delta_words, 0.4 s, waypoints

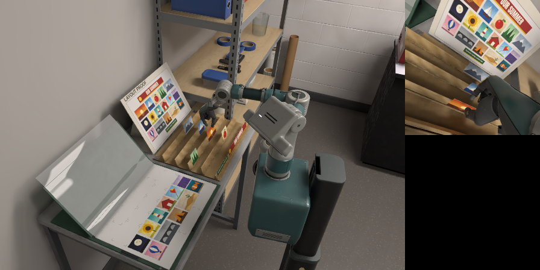R 62 1005 1359, 19 98 -8, -83 20 52, 9, tips 15 30 124, 15 64 126, 7 44 74, -10 40 66, -22 39 60. Base. Camera 1084, 2 62 78, 100 -3 0

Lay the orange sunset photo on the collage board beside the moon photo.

R right 7 down 24 away 6 tipleft 1t500500500i500500500m500500500r500500500l500500500 B500500500
